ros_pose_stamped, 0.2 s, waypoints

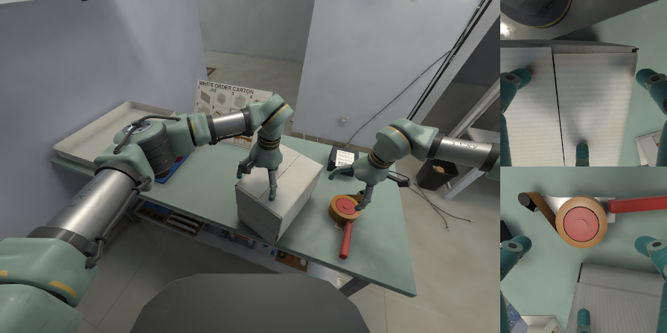R 514 -344 183, 17 3 -99, -45 89 -5, 128, tips 0 -72 146, 62 36 146, -62 36 147. L 519 -41 220, 1 6 -100, 16 98 6, 130, tips 0 73 147, 63 -36 147, -63 -38 147. Base. Head 0 46. Camera 106 -3 707, 69 0 -72, 0 -100 0
right_pose: {position: {x: 0.5139, y: -0.3441, z: 0.1826}, orientation: {x: -0.234, y: 0.969, z: -0.004, w: 0.085}}
right_gripper: {position: 0.1278}
right_thumb: {thumb_x: 0.0000, thumb_y: -0.0724, thumb_z: 0.1464}
right_index: {index_x: 0.0617, index_y: 0.0356, index_z: 0.1463}
right_middle: {middle_x: -0.0624, middle_y: 0.0361, middle_z: 0.1467}
left_pose: {position: {x: 0.5192, y: -0.0410, z: 0.2195}, orientation: {x: 0.082, y: 0.996, z: 0.032, w: 0.003}}
left_gripper: {position: 0.1299}
left_thumb: {thumb_x: 0.0000, thumb_y: 0.0728, thumb_z: 0.1469}
left_index: {index_x: 0.0631, index_y: -0.0361, index_z: 0.1468}
left_middle: {middle_x: -0.0625, middle_y: -0.0383, middle_z: 0.1468}
base: {forward: 0.0000, left: 0.0000, turn_left: 0.000}
head: {pan: -0.001, tilt: 0.800}

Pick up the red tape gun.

right_pose: {position: {x: 0.5160, y: -0.3740, z: 0.1024}, orientation: {x: 0.010, y: 1.000, z: -0.001, w: 0.005}}
right_gripper: {position: 0.1282}
right_thumb: {thumb_x: 0.0000, thumb_y: -0.0717, thumb_z: 0.1461}
right_index: {index_x: 0.0628, index_y: 0.0364, index_z: 0.1460}
right_middle: {middle_x: -0.0625, middle_y: 0.0360, middle_z: 0.1466}
left_pose: {position: {x: 0.5196, y: -0.0378, z: 0.2115}, orientation: {x: 0.082, y: 0.996, z: 0.044, w: 0.008}}
left_gripper: {position: 0.1136}
left_thumb: {thumb_x: 0.0000, thumb_y: 0.0727, thumb_z: 0.1470}
left_index: {index_x: 0.0607, index_y: -0.0347, index_z: 0.1478}
left_middle: {middle_x: -0.0595, middle_y: -0.0313, middle_z: 0.1478}
base: {forward: 0.0000, left: -0.0002, turn_left: 0.000}
head: {pan: 0.002, tilt: 0.800}
